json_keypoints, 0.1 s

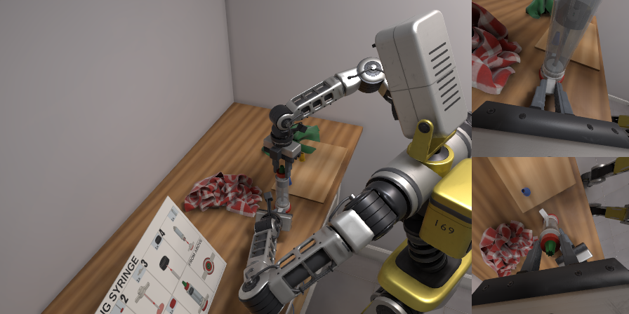R 441 88 173, 0 0 -100, -99 -14 0, 35. L 416 129 25, 45 -72 -53, -85 -53 0, 17. Base. Camera -255 816 1036, 62 -48 -62, -66 -75 -8
{"right": {"points": [440.7, 88.2, 292.6, 468.0, 92.1, 172.6, 413.6, 84.4, 172.6]}, "left": {"points": [361.5, 215.1, 88.7, 399.8, 118.9, 25.2, 431.2, 138.5, 25.3]}, "base": [0.0, 0.0, 0.000]}

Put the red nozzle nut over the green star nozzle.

{"right": {"points": [441.7, 88.6, 289.6, 465.2, 87.5, 169.6, 418.3, 89.7, 169.6]}, "left": {"points": [362.2, 215.2, 88.7, 407.1, 123.5, 25.0, 424.1, 134.0, 24.9]}}
